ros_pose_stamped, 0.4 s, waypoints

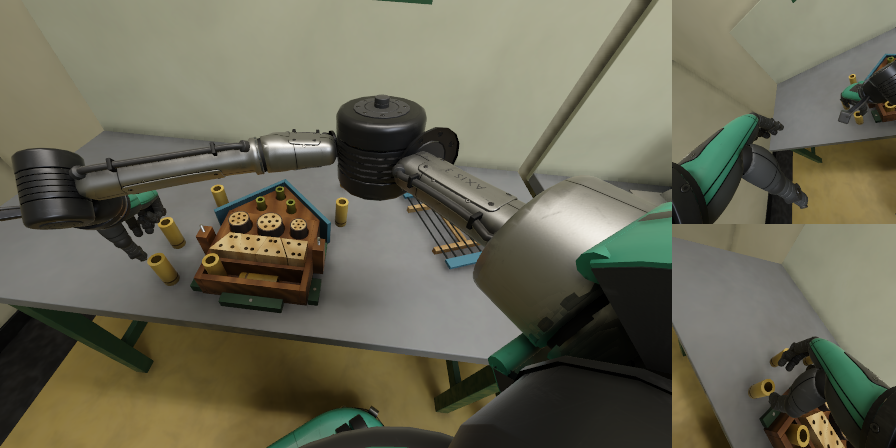R 519 109 125, -1 0 -100, 100 -8 -1, 43, tips 16 19 124, 24 77 125, 6 77 125, -10 40 65, -22 39 59. L 410 331 396, 0 0 -100, -99 16 0, 96, tips 15 12 123, 21 -106 124, 4 -106 125, -13 -107 122, -28 -104 102. Base. Head -28 43. Camera 114 -39 505, 58 -34 -74, -46 -88 4
right_pose: {position: {x: 0.5190, y: 0.1093, z: 0.1255}, orientation: {x: -0.736, y: -0.677, z: 0.001, w: 0.002}}
right_gripper: {position: 0.0429}
right_thumb: {thumb_x: 0.0155, thumb_y: 0.0189, thumb_z: 0.1244}
right_index: {index_x: 0.0236, index_y: 0.0767, index_z: 0.1254}
right_middle: {middle_x: 0.0060, middle_y: 0.0770, middle_z: 0.1249}
right_ring: {ring_x: -0.0099, ring_y: 0.0401, ring_z: 0.0652}
right_little: {little_x: -0.0215, little_y: 0.0391, little_z: 0.0589}
left_pose: {position: {x: 0.4098, y: 0.3306, z: 0.3965}, orientation: {x: -0.647, y: 0.763, z: -0.002, w: 0.000}}
left_gripper: {position: 0.0960}
left_thumb: {thumb_x: 0.0151, thumb_y: 0.0120, thumb_z: 0.1231}
left_index: {index_x: 0.0211, index_y: -0.1057, index_z: 0.1242}
left_middle: {middle_x: 0.0040, middle_y: -0.1062, middle_z: 0.1253}
left_ring: {ring_x: -0.0125, ring_y: -0.1069, ring_z: 0.1215}
left_little: {little_x: -0.0281, little_y: -0.1044, little_z: 0.1022}
base: {forward: 0.0000, left: 0.0000, turn_left: 0.000}
head: {pan: -0.486, tilt: 0.750}

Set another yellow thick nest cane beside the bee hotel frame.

right_pose: {position: {x: 0.5136, y: 0.1076, z: 0.1095}, orientation: {x: -0.733, y: -0.680, z: 0.001, w: 0.002}}
right_gripper: {position: 0.0435}
right_thumb: {thumb_x: 0.0154, thumb_y: 0.0171, thumb_z: 0.1244}
right_index: {index_x: 0.0236, index_y: 0.0757, index_z: 0.1254}
right_middle: {middle_x: 0.0058, middle_y: 0.0757, middle_z: 0.1251}
right_ring: {ring_x: -0.0100, ring_y: 0.0404, ring_z: 0.0650}
right_little: {little_x: -0.0211, little_y: 0.0388, little_z: 0.0587}
left_pose: {position: {x: 0.4094, y: 0.3305, z: 0.3963}, orientation: {x: -0.647, y: 0.762, z: -0.001, w: 0.001}}
base: {forward: 0.0001, left: 0.0008, turn_left: 0.000}
